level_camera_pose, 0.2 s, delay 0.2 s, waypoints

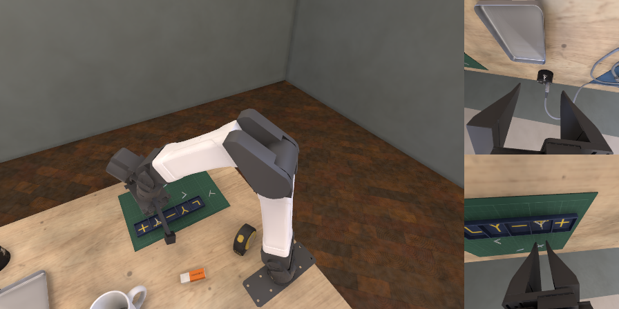R -221 600 416, -34 85 40, -76 1 -65, 16. L -531 523 121, -23 73 65, -94 2 -35, 75. Camera 652, 0 67 74, 100 0 0
R445650354466585540424501435016 L367631280477573565406502465075

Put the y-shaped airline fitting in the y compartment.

R444655353466585540424501435016
